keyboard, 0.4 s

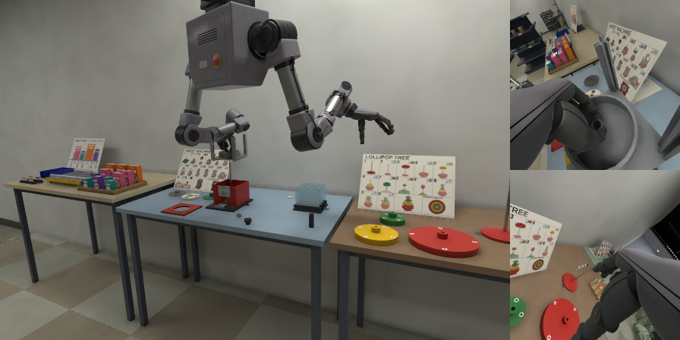R 498 130 1265, 29 92 -25, 95 -30 0, 96, tips 15 -12 123, 26 105 124, 5 106 125, -16 106 122, -40 102 103. L -152 224 1670, 20 96 19, 88 -8 -48, 4, tips 15 -34 124, 22 -60 125, 5 -45 63, -12 -43 55, -28 -41 50. Base. Camera 524, -1 20 98, 100 4 0

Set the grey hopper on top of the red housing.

L> f9 x4
